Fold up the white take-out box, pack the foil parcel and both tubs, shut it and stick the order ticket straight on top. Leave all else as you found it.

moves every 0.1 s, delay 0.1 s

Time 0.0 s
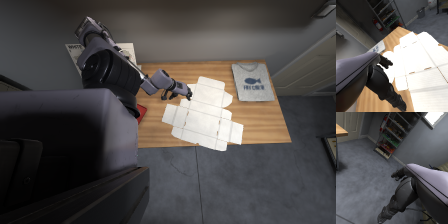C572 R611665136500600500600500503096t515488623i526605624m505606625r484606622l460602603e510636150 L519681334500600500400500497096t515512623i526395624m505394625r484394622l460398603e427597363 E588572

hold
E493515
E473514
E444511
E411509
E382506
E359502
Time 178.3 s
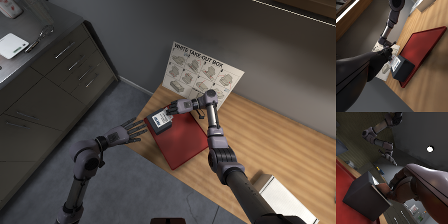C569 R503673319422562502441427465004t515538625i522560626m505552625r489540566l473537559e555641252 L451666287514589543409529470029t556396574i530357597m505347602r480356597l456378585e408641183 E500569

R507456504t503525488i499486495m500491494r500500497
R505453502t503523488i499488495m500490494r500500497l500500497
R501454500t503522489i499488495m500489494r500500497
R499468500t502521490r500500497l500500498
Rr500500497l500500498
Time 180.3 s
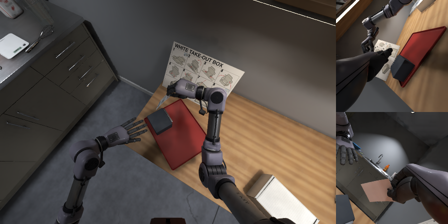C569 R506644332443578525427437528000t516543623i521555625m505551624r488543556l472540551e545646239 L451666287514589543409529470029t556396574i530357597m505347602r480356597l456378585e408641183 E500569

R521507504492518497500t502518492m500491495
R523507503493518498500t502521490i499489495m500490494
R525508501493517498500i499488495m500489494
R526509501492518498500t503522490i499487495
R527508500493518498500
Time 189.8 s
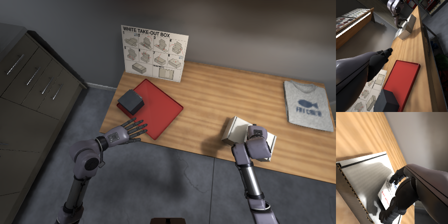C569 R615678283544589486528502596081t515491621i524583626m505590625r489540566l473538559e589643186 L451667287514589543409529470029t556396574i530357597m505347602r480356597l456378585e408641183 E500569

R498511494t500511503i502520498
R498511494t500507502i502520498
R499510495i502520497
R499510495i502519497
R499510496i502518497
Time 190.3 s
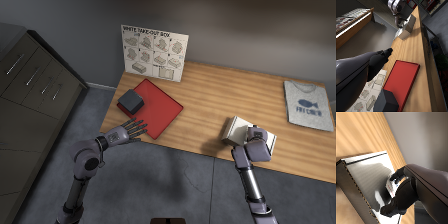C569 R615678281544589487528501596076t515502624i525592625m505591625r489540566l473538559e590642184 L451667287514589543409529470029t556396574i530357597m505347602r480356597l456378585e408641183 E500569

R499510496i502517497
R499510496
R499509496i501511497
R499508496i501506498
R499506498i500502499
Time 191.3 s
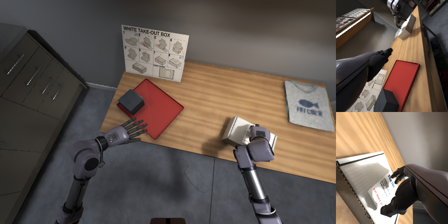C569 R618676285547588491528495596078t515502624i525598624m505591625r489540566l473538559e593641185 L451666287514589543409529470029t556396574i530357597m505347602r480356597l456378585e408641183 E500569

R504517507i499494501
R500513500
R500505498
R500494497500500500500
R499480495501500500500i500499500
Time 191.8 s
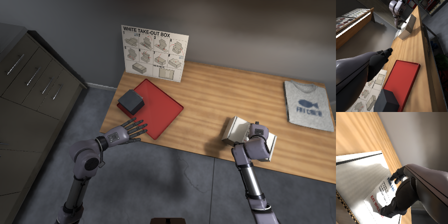C569 R619679287548587493528492596076t514501624i525592625m505591625r489540566l473538559e590643186 L451666287514589543409529470029t556396574i530357597m505347602r480356597l456378585e408641183 E500569

R497466486505500497500
R494460475508500495500
R491460467509500494500
R491462468509500494500
R494475480506500496500
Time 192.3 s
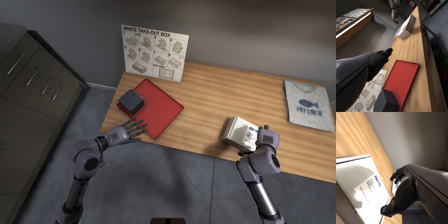C569 R617661277554584503527479594075t515502624i525591625m505591625r489540566l473538559e599634175 L451666287515589543409529470029t556396574i530357597m505347602r480356597l456378585e408641183 E500569

hold
hold
hold
hold
hold
hold
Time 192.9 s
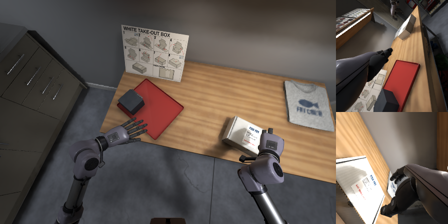C569 R616657274556582506526475593075t515502624i525591625m505591625r489540566l473538559e602628169 L451666287514589543409529470029t556396574i530357597m505347602r480356597l456378585e408641183 E500569

R501500499
hold
hold
hold
hold
hold
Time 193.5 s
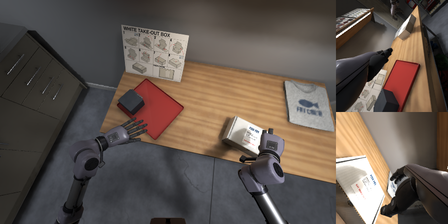C569 R616657273556583506526475593075t515502624i525591625m505591625r489540566l473538559e603628169 L451666287514589543409529470029t556396574i530357597m505347602r480356597l456378585e408641183 E500569

hold
hold
hold
hold
hold
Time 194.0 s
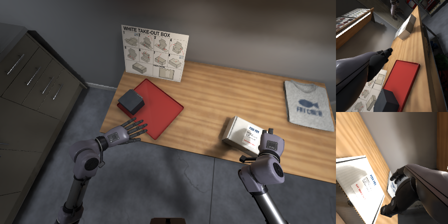C569 R616657273556582506526475593075t515502624i525591625m505591625r489540566l473538559e603628169 L451666287514589543409529470029t556396574i530357597m505347602r480356597l456378585e408641183 E500569

hold
hold
hold
hold
hold
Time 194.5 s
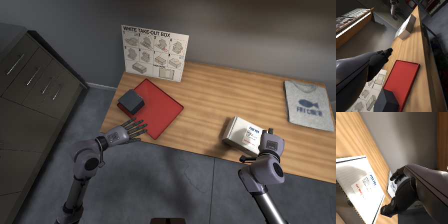C569 R616657273556582506526475593075t515502624i525591625m505591625r489540566l473538559e603628169 L451666287514589543409529470029t556396574i530357597m505347602r480356597l456378585e408641183 E500569

done
